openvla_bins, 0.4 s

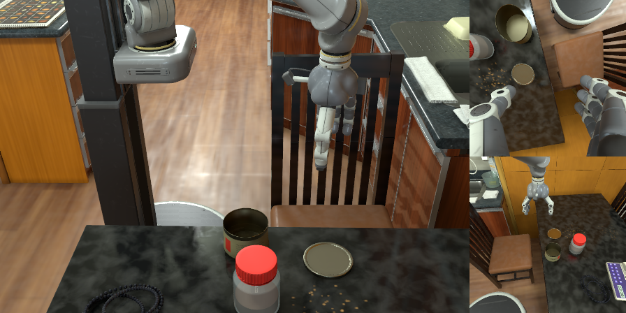R 201 -35 1083, 3 83 55, 33 -53 78, 121, tips 0 -75 177, 30 69 178, 0 69 178, -30 69 178. Camera 804, -3 -84 -54

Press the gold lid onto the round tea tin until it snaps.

128 200 118 129 160 149 190 128 124 126 128 133 127 128 133 127 128 133 127
